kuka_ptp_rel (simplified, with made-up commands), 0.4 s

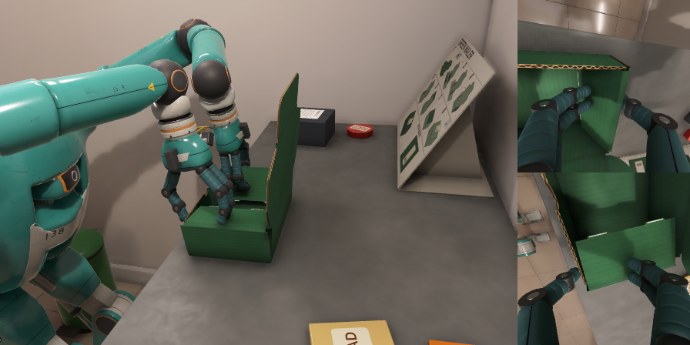R joints 142 56 -91 99 104 -87 78, 532 -87 933, 17 -7 -98, 98 -11 18, 67, tips 0 -42 145, 12 41 147, -12 43 146. L joints 142 51 -97 93 104 -91 -18, 545 104 910, 11 22 -97, -8 97 21, 36, tips 0 27 145, 12 -26 147, -12 -25 146. Torso joints 329. Base. Camera 829 -660 1321, -28 85 -44, 96 28 -7

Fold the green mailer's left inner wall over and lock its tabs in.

R: GRIP(69.6)
R: SET_thumb({thumb_x 0.0, thumb_y -1.2, thumb_z 1.1})
R: SET_middle({middle_x 0.0, middle_y -2.1, middle_z 0.6})
L: PTP_REL {A1 -0.37, A2 0.62, A3 0.21, A4 0.38, A5 0.01, A6 0.41, A7 -0.14}
L: GRIP(34.5)
L: SET_thumb({thumb_x 0.0, thumb_y 2.0, thumb_z 0.5})
L: SET_index({index_x 0.0, index_y -0.9, index_z 0.5})
L: SET_middle({middle_x 0.0, middle_y 5.3, middle_z -0.1})
